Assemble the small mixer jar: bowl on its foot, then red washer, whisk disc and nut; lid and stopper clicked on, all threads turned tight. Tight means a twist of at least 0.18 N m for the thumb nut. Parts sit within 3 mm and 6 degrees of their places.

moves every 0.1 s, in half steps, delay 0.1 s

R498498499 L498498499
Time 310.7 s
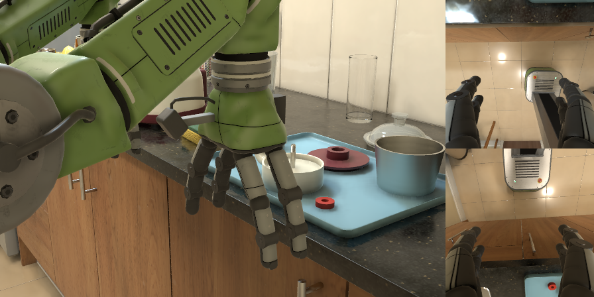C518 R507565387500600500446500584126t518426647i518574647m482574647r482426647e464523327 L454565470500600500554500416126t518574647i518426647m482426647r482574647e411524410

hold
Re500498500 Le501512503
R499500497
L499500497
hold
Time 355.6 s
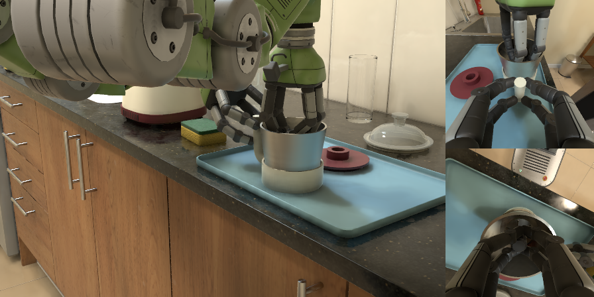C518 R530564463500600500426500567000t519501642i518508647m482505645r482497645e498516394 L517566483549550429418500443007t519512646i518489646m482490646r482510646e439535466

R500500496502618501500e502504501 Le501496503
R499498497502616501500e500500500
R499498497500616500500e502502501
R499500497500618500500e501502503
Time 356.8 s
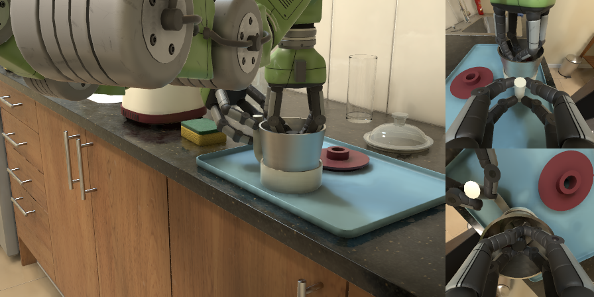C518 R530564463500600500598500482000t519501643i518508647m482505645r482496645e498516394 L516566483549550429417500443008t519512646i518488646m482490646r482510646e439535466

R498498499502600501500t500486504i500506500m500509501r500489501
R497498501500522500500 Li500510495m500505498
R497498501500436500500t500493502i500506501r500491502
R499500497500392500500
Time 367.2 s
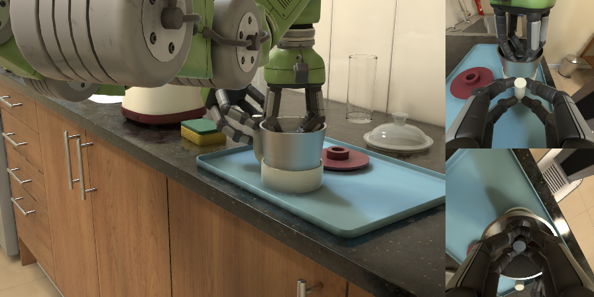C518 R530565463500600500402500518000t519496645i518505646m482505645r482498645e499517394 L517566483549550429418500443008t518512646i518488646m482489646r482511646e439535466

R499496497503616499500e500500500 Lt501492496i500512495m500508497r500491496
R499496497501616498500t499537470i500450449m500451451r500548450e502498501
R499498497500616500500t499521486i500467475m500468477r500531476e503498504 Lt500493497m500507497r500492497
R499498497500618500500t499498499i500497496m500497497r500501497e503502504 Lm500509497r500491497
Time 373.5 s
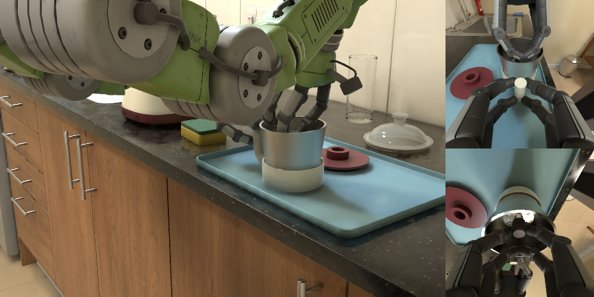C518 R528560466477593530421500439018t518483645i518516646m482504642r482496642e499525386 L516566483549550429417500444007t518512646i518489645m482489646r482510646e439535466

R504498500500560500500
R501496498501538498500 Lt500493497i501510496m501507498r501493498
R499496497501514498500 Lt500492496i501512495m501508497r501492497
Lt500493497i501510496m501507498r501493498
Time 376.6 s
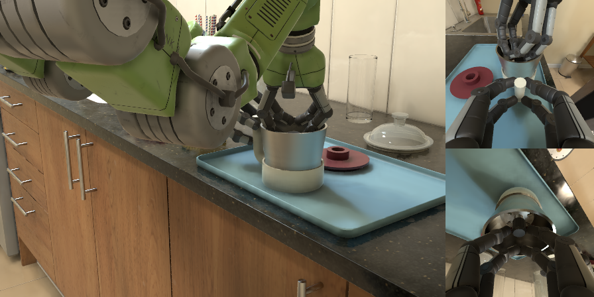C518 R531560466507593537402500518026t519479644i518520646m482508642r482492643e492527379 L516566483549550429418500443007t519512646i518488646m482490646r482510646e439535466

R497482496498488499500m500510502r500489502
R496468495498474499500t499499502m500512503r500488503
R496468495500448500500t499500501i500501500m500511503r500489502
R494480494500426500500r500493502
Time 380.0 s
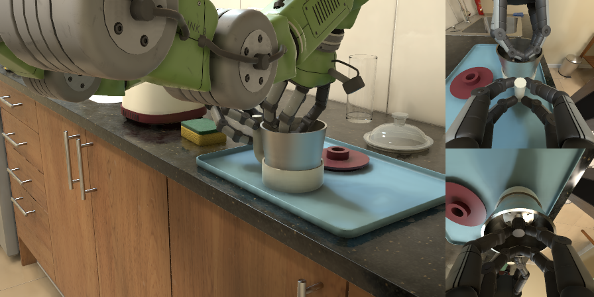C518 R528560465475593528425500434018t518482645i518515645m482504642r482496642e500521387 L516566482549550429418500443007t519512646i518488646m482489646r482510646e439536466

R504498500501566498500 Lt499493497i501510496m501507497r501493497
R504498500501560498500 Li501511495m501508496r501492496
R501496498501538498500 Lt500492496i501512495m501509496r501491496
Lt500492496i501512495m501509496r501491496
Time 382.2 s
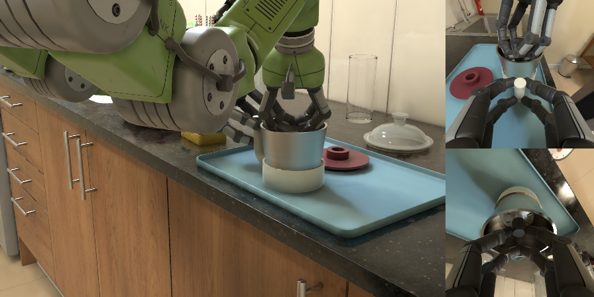C518 R531560466507593537402500518018t518482644i518516645m482504642r482496642e492524378 L517566482549550429418500443007t518511645i518489646m482489646r482510646e439536466

Li501512495m501509496r501491496
R499498497500500500500 Li501512495m501509496r501491496
Li501512495m501510496r501491496
Li501512495m501510496r501491496
R499498497 Li501512495m501509496r501491496
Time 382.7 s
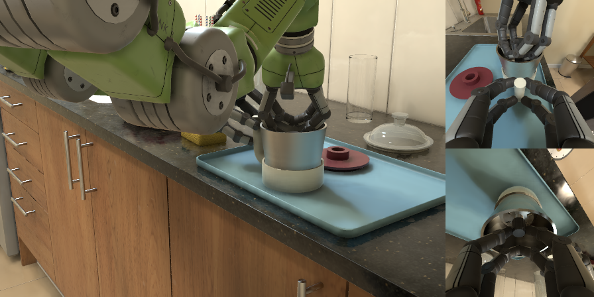C518 R531560466507593537402500519018t518482645i518516645m482504642r482496642e492524377 L517566482549550429418500443007t518511645i518489646m482489646r482510646e439536466

Rt501537478i499449459m500459464r500541464 Li501512495m501509496r501491496
Rt500517493i500474488m500479488r500521488 Li501512495m501509496r501491496
Rt500499500i500500501m500501500r500499500 Li501512495m501509496r501491496
Ri500501500m500502500r500498500 Li501512495m501509497r501491497
Rt500498500i500501500m500503500r500497500 Li501512495m501509497r501491497
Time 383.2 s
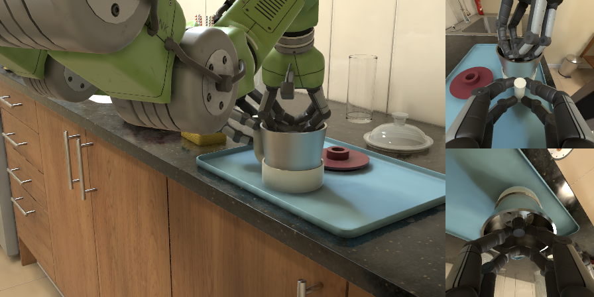C518 R531560466507593537402500519021t518480645i518518646m482506643r482494643e492524378 L516566482549550429418500443007t518511645i518489646m482489646r482510646e439536466

Ri500501499m500502499r500498499 Li501512495m501509497r501491497
Rt500498500m500502500r500498500 Lt500495498i501508497m501505498r501495498
Rm500501500r500499500 Li501508497m501505498r501495498
Rt500500499 Li501508497m501505498r501495498
R497484496500490500500t500502500 Li501508497m501505498r501495498
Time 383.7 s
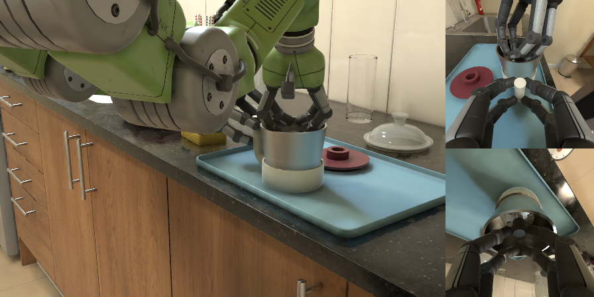C518 R531560466507593537402500518026t518478645i518520646m482509643r482491642e492524378 L516566483549550429418500443007t519512646i518488646m482489646r482510646e439536466

R496468495500478500500t500503500m500499500 Li501508496m501505498r501495498
R494466494498454499500t500504500r500501500e515500519 Li501508496m501505498r501495498e501498503
R494476494498428499500t500501501i500502501m500507502r500493502 Li501508496m501505498r501495498
R494488494500414500500t500498501m500511503r500489503 Li501508497r501495498
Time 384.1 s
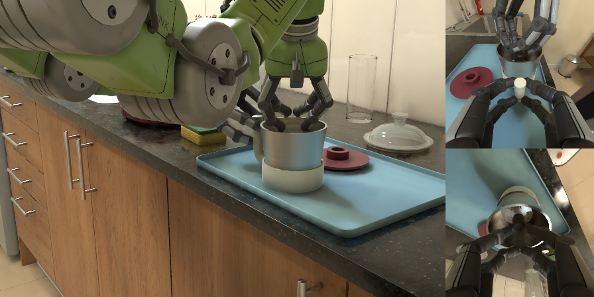C518 R530555466498593537400501494022t518482645i518519646m482508643r482491642e494523381 L516566483549550429418500443007t519512646i518488646m482489646r482510646e439535466

R492496494499410502500t500497501i500503500m500512503r500488503 Li501508497m501505498r501495498
R492504494499410502500t500497501i500502500m500508502r500492502 Li501508497m501505498r501495498
R494508494500410500500m500505501r500495501 Li501508497r501495498
R495514497500412500500m500503501r500497501 Li501508496m501505498r501495498
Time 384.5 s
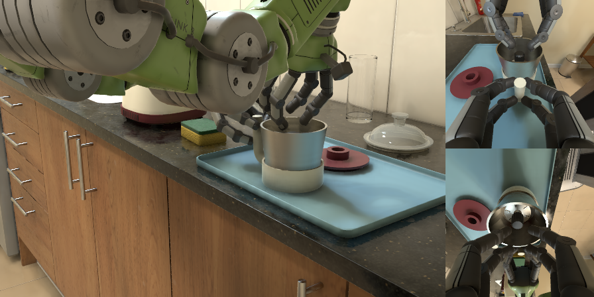C518 R528554464475593528425500434027t518479646i518522646m482520646r482480646e501519388 L516566483549550429418500443007t519512646i518488646m482489646r482510646e439535466

R495518497498414499500 Li501508496m501505498r501495498
R496518498500438500500 Li501508496m501505498r501495498
R496520498500466500500t500501500i500499500m500499500r500501500 Li501508497m501505498r501495498
R496514498500488500500t500505500i500496500m500495500r500504500 Li501508497m501505498r501495498
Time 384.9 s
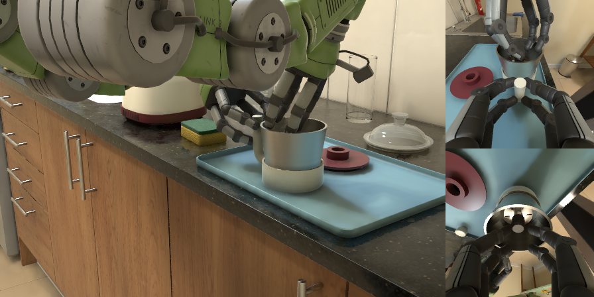C518 R527558464464593512469500405028t518478646i518522646m482522646r482478646e506517395 L517566483549550429418500443007t519512646i518488646m482489646r482510646e439535466

Re499498502 Li501508497m501505498r501495498
Rt500499500i500496500m500495500r500504500 Li501508497m501505498r501495498
Rt500498500i500501500m500495500r500504500 Li501508496m501505498r501495498
Ri500501500m500495500r500504500 Li501509496m501505498r501495498
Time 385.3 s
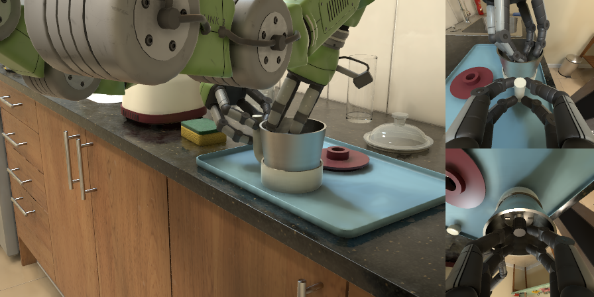C518 R527560464464593510472500404024t518479647i518519646m482517646r482482646e506517395 L516566483549550429417500444007t519512646i518488646m482489646r482510646e439535466

Rm500495500r500504500 Li501509496m501505498r501495498
Rm500495500r500504500 Li501508497m501505498r501495498
R499498497r500504500 Li501508497m501505498r501495498
Rt500505498i500494498m500494498r500505498 Li501508497m501505498r501495498
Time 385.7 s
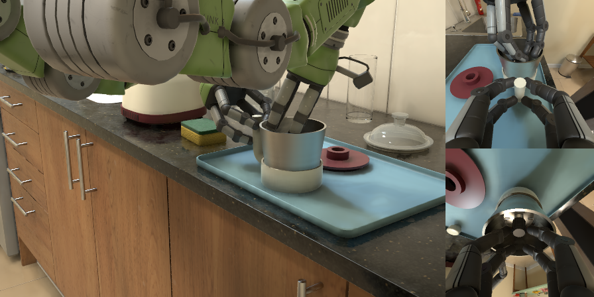C518 R527560464464593510472500404026t518478647i518520646m482512647r482486646e506517395 L516566483549550429417500443007t519512646i518488646m482489646r482511646e439535466

Rt500524490i500467484m500470482r500530483 Li501508497m501505499r501495499
Rt500501500i500497500m500500501r500502500 Li501508497m501505499r501495499
Rt500514495i500481492m500485492r500515493 Li501508497m501505499r501495499
Rt500531483i500459474m500464473r500536474 Li501508497m501505498r501495498
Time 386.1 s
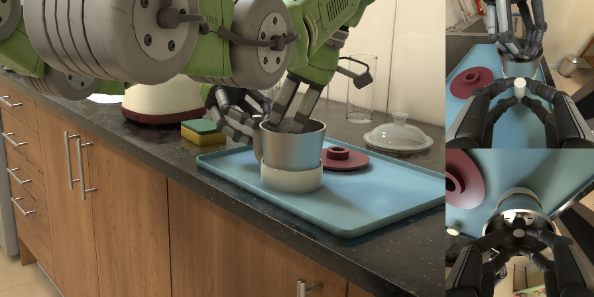C518 R527560464464593510472500404021t518481646i518517646m482505645r482493644e506517395 L516566483549550429418500443007t519512646i518488646m482489646r482510646e439535466

Rt500544468i500445450m500451447r500549449 Li501508497m501505498r501495498
Rr500548450 Li501508497m501505498r501495498
Rt500542470i500446452m500453450r500548452 Li501508497m501505498r501495498
Rt500537477i500450461m500456460r500543462 Li501508497m501505498r501495498
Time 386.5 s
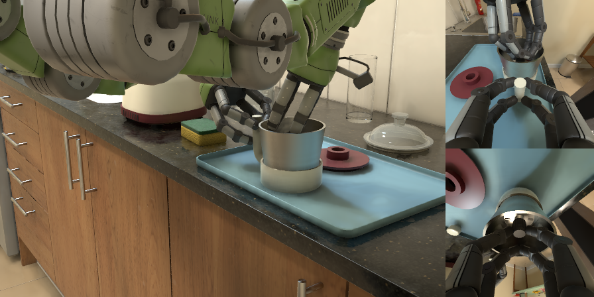C518 R527560464464593510472500404017t518483645i518516645m482504644r482495643e506517395 L516566483549550429417500444007t519512646i518488646m482489646r482510646e439535466

Rt500532482i500455469m500461468r500538470 Li501508497m501505498r501495498
Rt500530484i500457472m500463471r500537473 Li501508497m501505498r501495498
Rt500525488i500463479m500469479r500530480 Li501508497m501505498r501495498
Rt500521491i500469484m500474484r500525485 Li501508496m501505498r501495498
Li501508496m501505498r501495498
Li501508496m501505498r501495498
R498498499500522500500 Li501508497m501505498r501495498
R499498502500548500500 Li501508497m501505498r501495498
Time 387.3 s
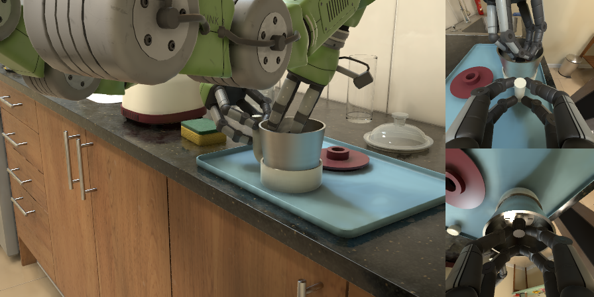C518 R527560464465593512466500406018t518482646i518516645m482504644r482494644e505517394 L516566483549550429417500443007t519512646i518488646m482489646r482511646e439535466

R501500503501562498500 Li501508497m501505498r501495498
R501500503501566498500 Li501508497m501505498r501495498
R502498501502566501500 Li501508497m501505498r501495498
R502498501502566501500 Li501508496m501505498r501495498
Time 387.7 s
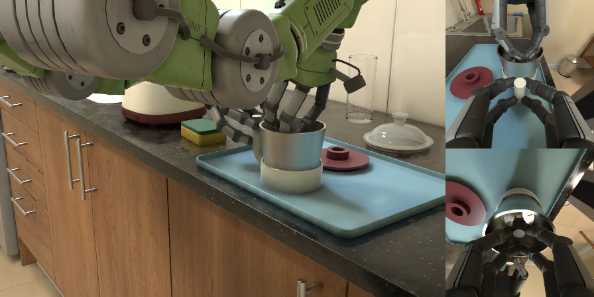C518 R528560465475593527427500432018t518482646i518516645m482504644r482494644e500521387 L516566483549550429417500443007t519511646i518488646m482489646r482511646e439535466

R504498502501566498500 Li501508496m501505498r501495498
R504498502501564498500 Li501508496m501505498r501495498
R502498501500544500500 Li501508497m501505498r501495498
Li501508497m501505498r501495498
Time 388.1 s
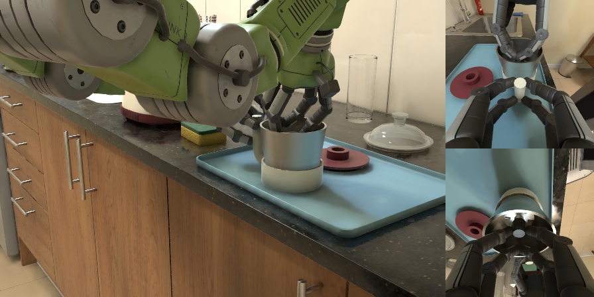C518 R529560466488593535405500469018t518482646i518516645m482504644r482494644e496523382 L516566483549550429417500443007t519512646i518488646m482489646r482511646e439535466

Li501508497m501505498r501495498
R499498497500500500500 Li501508497m501505499r501494498
Li501508497m501505499r501494498
Li501508497m501505499r501494498
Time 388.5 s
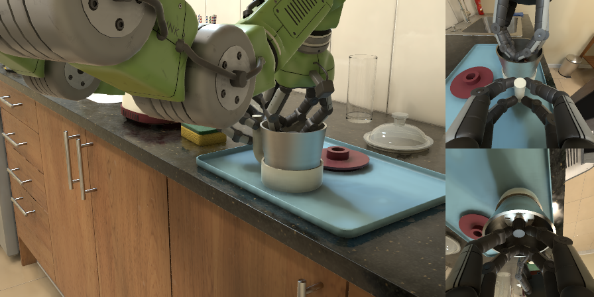C518 R529560466489593535405500470018t518482646i518516645m482504644r482494644e495523382 L516566483549550429418500443007t519512646i518488646m482489646r482511646e439535466

Li501508497m501505498r501495498
Li501508497m501505498r501495498
R498498499500502500500 Li501508497m501505498r501495498
R500498500500522500500 Li501508497m501505498r501495498
R503498499501548498500 Li501508497m501505498r501495498
R503498499503562499500 Li501508497m501505498r501494498
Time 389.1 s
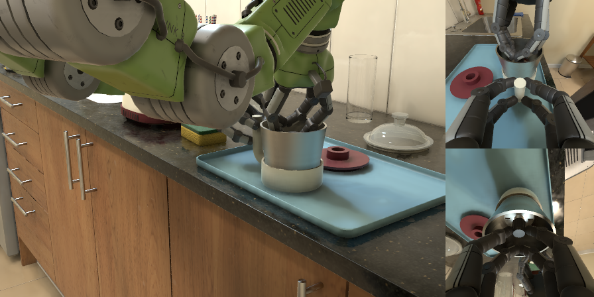C518 R529560466493593536402500481018t518482646i518516645m482504644r482494644e494524380 L516566483549550429418500443007t519511646i518488646m482490646r482511646e439535466

R502498496502564501500 Li501508497m501505498r501494498
R502498496500544500500t500524489i500468483m500472482r500527483 Li501508497m501505498r501494498
Rt501522489i500470484m500473483r500526484 Li501508497m501505498r501495498
Li501508496m501505498r501495498
